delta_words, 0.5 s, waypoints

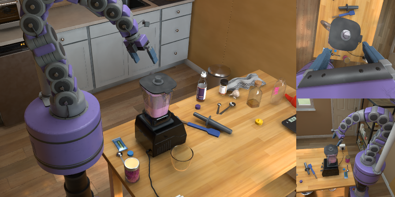R -7 705 1257, 40 91 9, 78 -29 -55, 94. Base. Camera 1241, 0 59 81, 100 -1 0

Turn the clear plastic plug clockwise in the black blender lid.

R right 1 up 1 near 1 tipaway 0 B500500500
